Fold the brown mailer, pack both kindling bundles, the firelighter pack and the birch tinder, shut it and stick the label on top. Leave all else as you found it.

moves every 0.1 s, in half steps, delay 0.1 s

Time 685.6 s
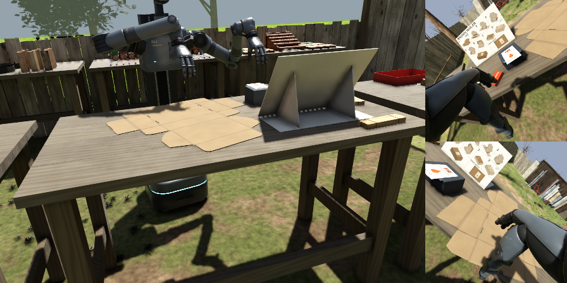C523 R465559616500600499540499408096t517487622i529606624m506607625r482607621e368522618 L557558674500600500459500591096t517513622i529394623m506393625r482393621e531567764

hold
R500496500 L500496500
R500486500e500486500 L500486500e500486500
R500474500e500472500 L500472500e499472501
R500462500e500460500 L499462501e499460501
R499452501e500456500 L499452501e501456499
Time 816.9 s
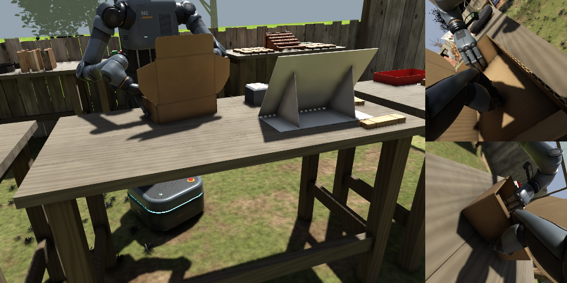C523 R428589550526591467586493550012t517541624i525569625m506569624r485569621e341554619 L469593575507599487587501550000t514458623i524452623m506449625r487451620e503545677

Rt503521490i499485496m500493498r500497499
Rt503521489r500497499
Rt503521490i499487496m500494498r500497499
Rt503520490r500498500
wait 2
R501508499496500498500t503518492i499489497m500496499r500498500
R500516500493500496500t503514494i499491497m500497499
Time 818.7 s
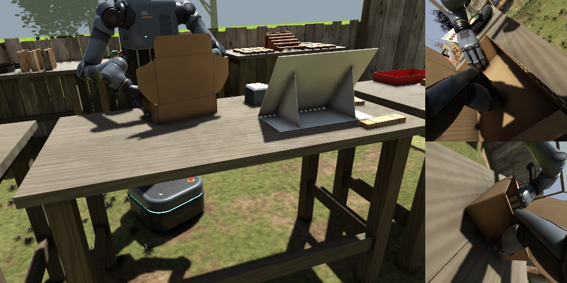C523 R428590550530587461586493550006t516543622i525564624m506566624r486566621e340555623 L469593575507599487587501550000t514458623i524451623m506449625r487451620e503545677

R499536499t502506498i500497499 L506516500i500504499m500503498r500499500
R500518497496500498500t501502499i500499500r500499500 L503500497t503494498i500499500m500499499r500496501
R503502497497500500500t500499500i500501500m500501500r500501500 L502478496t503498499i500497500m500498499
R503500497496500498500i500502500m500502500r500502500 L500446494t502508500i501487502m500491500r499492501
R501496499t500501500i500501500m500501500r500501500 L500424497t502505501i500496501m500497501r500496500
R500474503490502504500t500500499m500501500r500501500e501500510 L501420501t501509501i501493501m500493501r499493500
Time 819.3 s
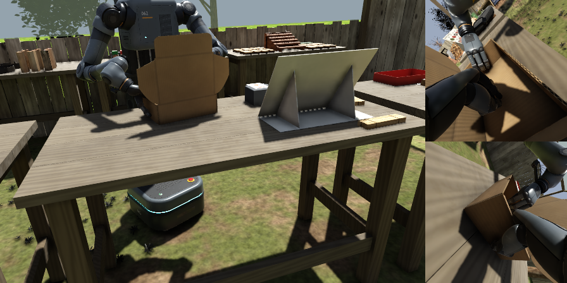C523 R429589549530587461586493550009t516541623i525566624m506567624r486567621e340555622 L469586575507599488586500550001t516461623i524443625m506443624r487444621e505544677

R498450507487504510500t500498500i500502500m500503500r500503500 L504420502t500504500i500498499m500498500r500497500
R497432511491504508500t500485500i501509500m500509500r499508500 L517414509500494503500t500508500i501493499m500492499r499492500
R494424514500502506500t501487501i500504500m500503500r500503500 L538412520503486506500t500512500i501489500m500489500r499491500
R491418517507506502500t501486501i501507501m500507501r499506500 L568432535502474511500t500516500i501484500m500485500r499486500
R499420523513508502500t501487501i501510501m500510501r499509500 L595460548502464514500t500518500i502483500m500484500r499484500
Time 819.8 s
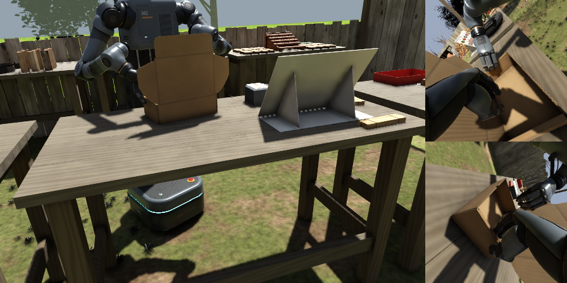C523 R427573552524587456588500548027t516529623i526572624m506573624r485572621e339553622 L475562577505599489583502556025t517474624i525433625m506432625r486433621e510538677

R533438543518506505500t500486500i501512500m500512500r499511500e522506468 L607476556504460516500t500518500i502482500m500482500r498481500
R570458566522502509500t500496500i500501500m500501500r500501500e545512455 L607478556504460516500t500518500i502483500m500483500r499485501
R590474575525498512500t500495500i500502500m500503500r500503500e558514445 L609478554504458516500t500515500i501486500m500485500r499485500
R595484578525494512500t500492500i501507500m500507500r499507500e570512443 L607478553504458516500r499490500
R598488581525494512500t500486500i501514500m500514500r499514500e579512447 L606476554502460514500
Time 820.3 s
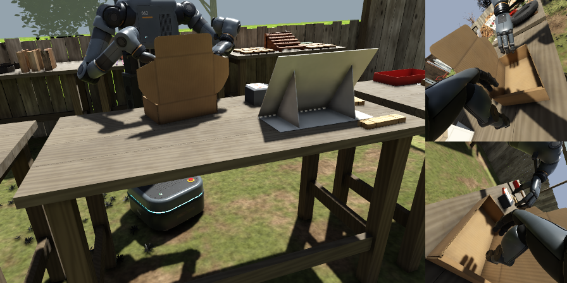C523 R442560568516595473589498545049t517516624i527581625m506582625r484581621e346555612 L504555592494599491554511583077t517500624i528406625m506407625r483408621e516539697

R597488582525496512500t500486500i501513500m500513500r499512500e588508456 L604476556502460514500
R595484586522496509500i501506500m500506500r499506500e590508467 L607476556504460516500
R589480589518498508500i500500499m500501500r500501500e590506479 L607478556504460516500
R586476592515500508500m500497500r500499500e591502489 L607476556504458516500
R582474593511500506500e588498497 L603476554502460514500
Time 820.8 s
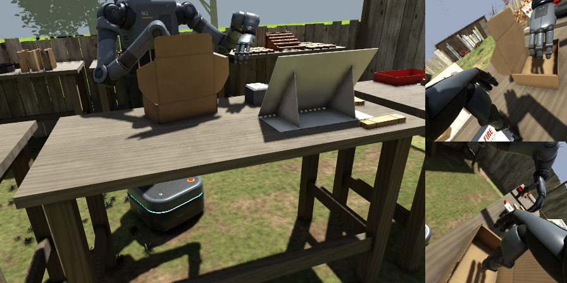C523 R467556592507600493588497547077t516500624i528593625m506595625r483594621e370557600 L532548607483598489517514598082t517503624i528405625m506404625r483404621e518536713

R578472597507500504500e588496503 L604476556502460514500
R576468599506502503500e586490501 L606478557504460516500
R578466600506504503500e581474481 L604476556504460516500
R576468599506502503500e576456458 L597478551502462514500
R575470597507502502500e580438444 L582482544502468511500
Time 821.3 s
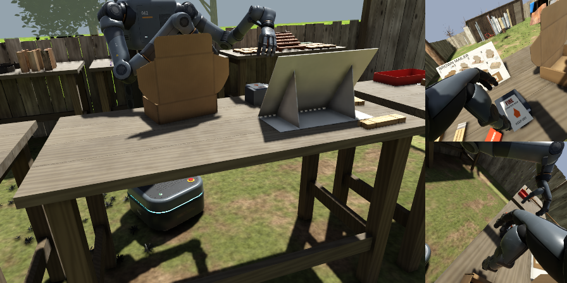C523 R489548619501600499589499546076t516500624i528593624m506593625r483593621e394554598 L561541622474595483477511597082t517503624i528405625m506404625r483404621e520532720

R576468596507504502500e585422445 L564486533503474509500
R574470593508504503500e589410455 L533492518501486504500
R571470593508502503500e589404469
R561474580507502502500e577412485
R548478559506502500500e558428495
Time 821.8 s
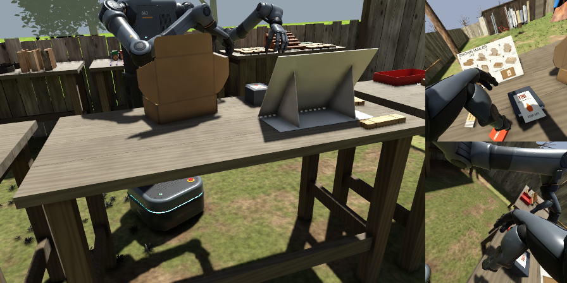C523 R509540645497600504590501544076t516500624i528593624m506593625r483593621e418532585 L572538628471593479462509592082t517503624i528405625m506404625r483404621e521529721

R524486532e530460499
R508494509
R499500499501500499500
hold
hold
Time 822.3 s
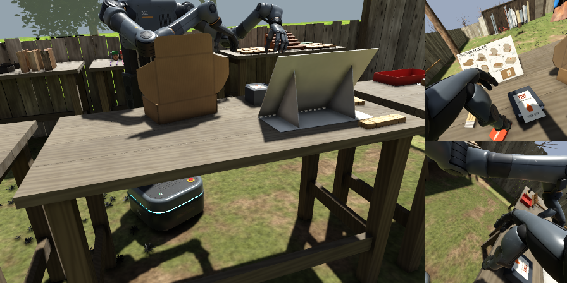C523 R513538651497600506590500543076t516500624i528593624m506593625r483593621e426522585 L572538628471594479462509592082t517503624i528405625m506404625r483404621e521529721

hold
R500498500 L501498501
L498496504
R499498501 L497494506
hold
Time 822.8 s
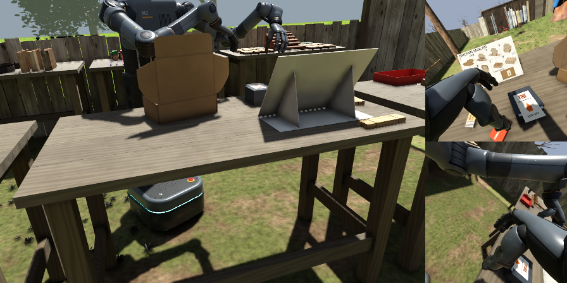C523 R514537651497600506590500543076t516500624i528593624m506593625r483593621e426522585 L572538628471594479462509592082t517503624i528405625m506404625r483404621e521529721

hold
hold
hold
B499500507
B498500521
L500500503 B497500540
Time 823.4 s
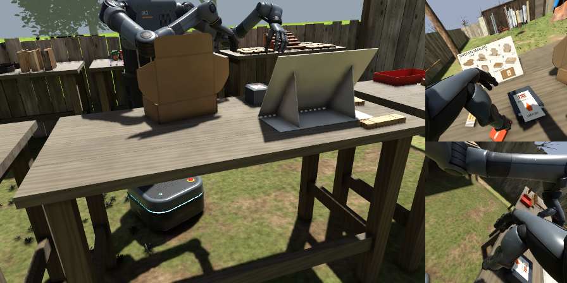C523 R514537651497600506590500543076t516500624i528593624m506593625r483593621e427522585 L572537629471594479462509592082t517503624i528405625m506404625r483404621e521529722

L501500507 B497500556
R501500507 B496500565
L501500504 B495500568
L499498501 B495500567
B495500560
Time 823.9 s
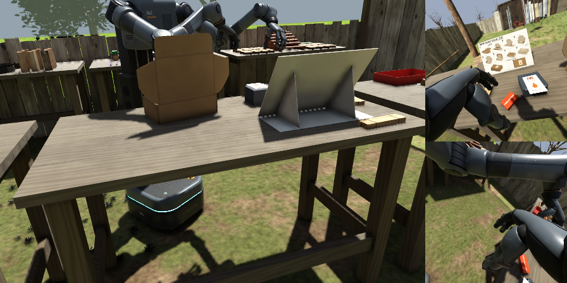C523 R516538675496600505580500560076t516500624i528593624m506593625r483593621e444522593 L578538665476594474444509583082t517503624i528405625m506404625r483404621e509529746

B496500550
L499500496 B497500534
B499500516
B502500506
R502500493 L500500492 B510500510
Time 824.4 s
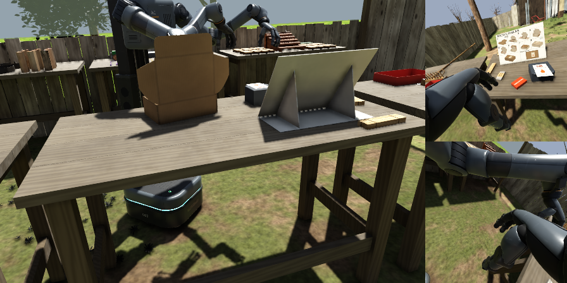C523 R515537695495600504569500572076t516500624i528593624m506593625r483593621e457522601 L577537695481593470431509572082t517503624i528405625m506404625r483404621e496529763

B520500523
L506504500 B529501535
L508506506 B537501545
R506502503 B545502553
R501500501 B551503561
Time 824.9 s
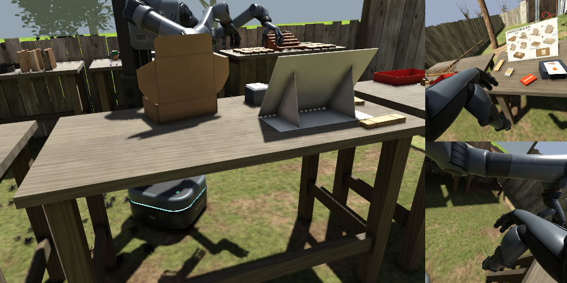C523 R524537700495600504561500579076t516500624i528593624m506593625r483593621e476522602 L586537706484594469425509565082t517503624i528405625m506404625r483404621e499529767

L500500500 B556503568
B560504572
B562504575
R501502504 L501502504 B564505578
B563505577
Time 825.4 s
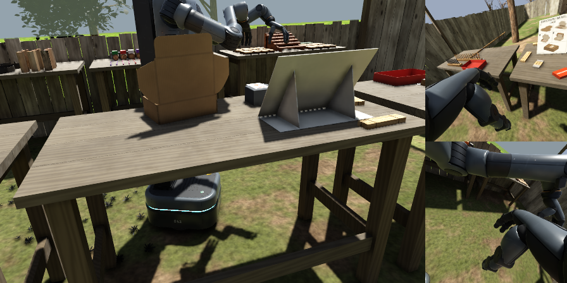C523 R545537719494600503538500592076t516500624i528593624m506593625r483593621e524522612 L603537742493594466410509543082t517503624i528405625m506404625r483404621e503529777

B561505574
B558504569
B554504563
B548503558
L499498499 B541503550
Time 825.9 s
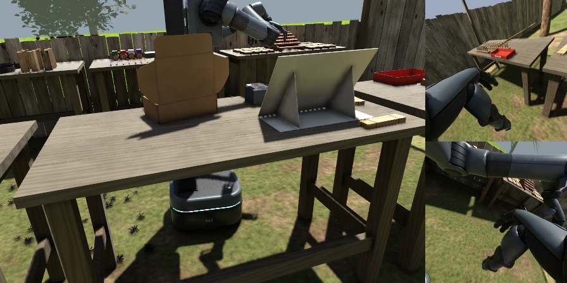C523 R561537746493600501511500599076t516500624i528593624m506593625r483593621e570522637 L610538784502594465402509516082t517503624i528405625m506404625r483404621e504529790

B534502540
R496498496 L496496496 B526501530
B517501518
B507501508
L500496494 B502501500
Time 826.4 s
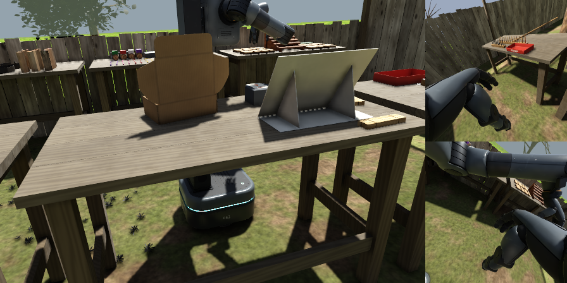C523 R566538761493600500497500600076t516500624i528593624m506593625r483593621e591522655 L610538806507593465400509502082t517503624i528405625m506404625r483404621e504529796

B502501493
R499498499 B505501486
B507501477
L506504500 B510501468
R506500497 B512500461
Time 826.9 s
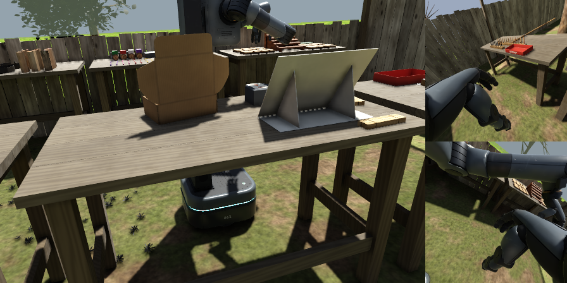C523 R570537759494600500500500600076t516500624i528593624m506593625r483593621e593522652 L616537802507594465401509506082t517503624i528405625m506404625r483404621e510529796

L502498496 B515500453
L502498496 B516500446
B518500440
B520499433
L501500499 B522499427
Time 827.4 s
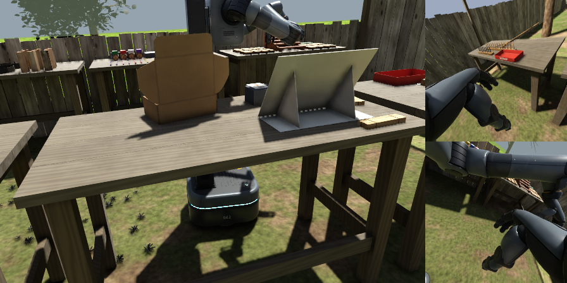C523 R591537747493600501517500599076t516500624i528593624m506593625r483593621e595522638 L643537782501594465403509522082t517503624i528405625m506404625r483404621e538529794

R503500497 B523499422
R502500496 B525498418
L500498497 B526498413
R500500497 B527498411
B527497411
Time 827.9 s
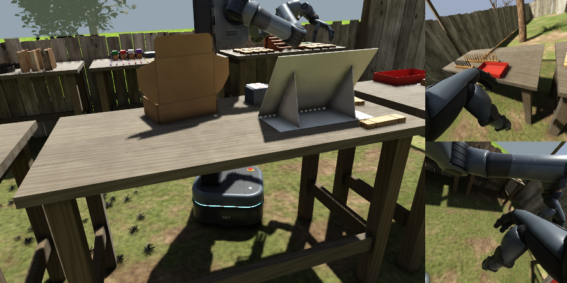C523 R619537721494600503542500591076t516500624i528593624m506593625r483593621e594522615 L679537741491593466412509547082t517503624i528405625m506404625r483404621e580529781

B528497409
L497498497 B528497408
B528497410
B528497411
B528496412
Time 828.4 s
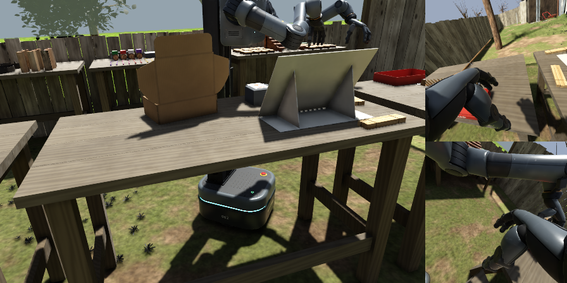C523 R642537682495600505569500573076t516500624i528593624m506593625r483593621e585522589 L705538682481594470431509572082t517503624i528405625m506404625r483404621e624529751

B527496415
B526497419
L497498500 B525497426
B525497428
B523497432
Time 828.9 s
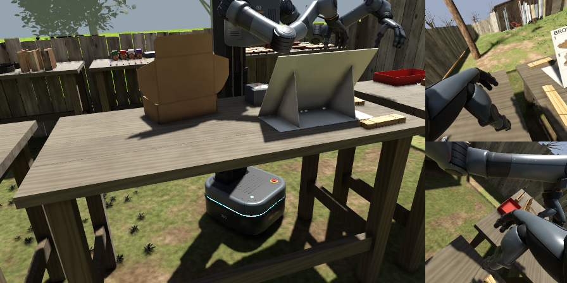C523 R651537638497600506588500548076t516500624i528593624m506593625r483593621e568522568 L710538619472594478457509590082t517503624i528405625m506404625r483404621e655529709

L500500500 B521497439
B519497444
L498498504 B517498450
R498498504 B515498456
B514498461
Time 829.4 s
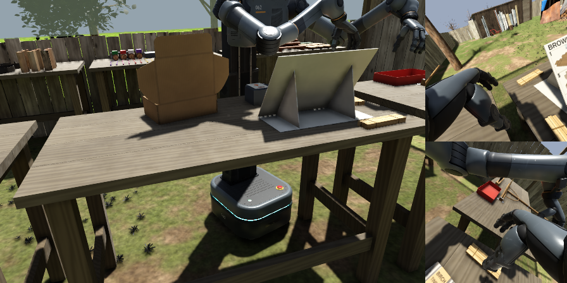C523 R649537604498600507597500526076t516500624i528593624m506593625r483593621e551522555 L702538571468594485479508597082t517503624i528405625m506404625r483404621e669529673

L500498503 B512498465
B509498473
B506498480
L500498506 B504498486
R501500507 L501498507 B502498492
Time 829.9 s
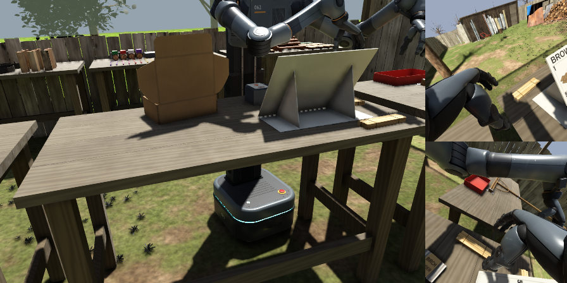C523 R645537587499600507599500514076t516500624i528593624m506593625r483593621e542522551 L694538549467594489491508599082t517503624i528405625m506404625r483404621e673529653

R501500504
hold
hold
hold
R511526506e502486493 B500500500
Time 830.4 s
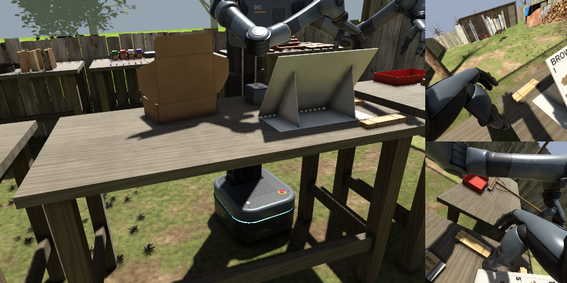C523 R645537586499600507599500513076t516500624i528593624m506593625r483593621e542522550 L693537547466594489492509599082t517503624i528405625m506404625r483404621e674529652

R525554512e509488497
R538574514
R543586517
R545594518
R543596520500502500500
